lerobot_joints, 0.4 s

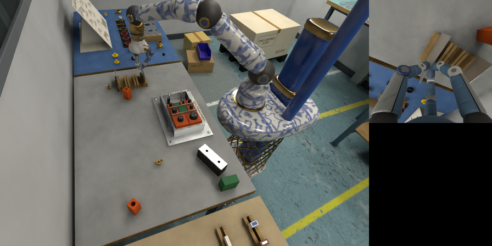R joints 24 46 -22 65 16 71 -44, 532 -338 92, 0 -1 -100, 100 -1 0, 0, tips 0 -9 146, 6 4 146, -5 4 146. Torso joints 528. Base. Camera 653 561 705, -26 -59 -77, -94 33 7
{"j1.pos": 23.8, "j2.pos": 46.5, "j3.pos": -22.0, "j4.pos": 65.4, "j5.pos": 16.4, "j6.pos": 70.9, "j7.pos": -44.1, "grip.pos": 0, "thumb_x.pos": 0.0, "thumb_y.pos": -9.4, "thumb_z.pos": 146.3, "index_x.pos": 5.9, "index_y.pos": 3.9, "index_z.pos": 145.8, "middle_x.pos": -5.3, "middle_y.pos": 3.9, "middle_z.pos": 146.1, "t1.pos": 527.7, "forward.pos": 0.0, "left.pos": 0.0, "turn_left.pos": 0.0}

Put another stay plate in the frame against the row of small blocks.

{"j1.pos": 22.0, "j2.pos": 37.2, "j3.pos": -19.7, "j4.pos": 67.8, "j5.pos": 11.6, "j6.pos": 76.1, "j7.pos": -55.3, "grip.pos": 1, "thumb_x.pos": 0.0, "thumb_y.pos": 3.7, "thumb_z.pos": 139.1, "index_x.pos": -8.5, "index_y.pos": -4.6, "index_z.pos": 135.5, "middle_x.pos": 9.7, "middle_y.pos": -5.3, "middle_z.pos": 135.7, "t1.pos": 527.7, "forward.pos": 0.1, "left.pos": 0.1, "turn_left.pos": 0.0}
